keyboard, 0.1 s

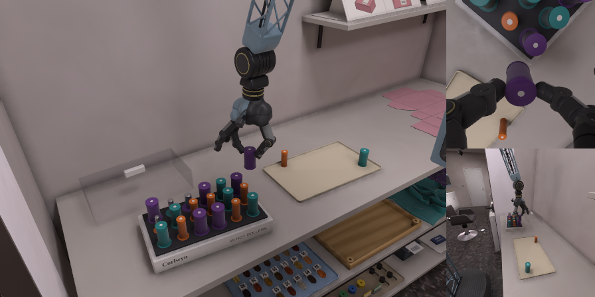R 53 548 894, -6 100 3, -88 -7 47, 32, tips 0 -29 176, 30 95 176, 0 26 178, -30 96 176. Camera 750, -3 52 86, 100 5 0

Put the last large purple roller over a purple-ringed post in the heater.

> a21 r1 s9 x15
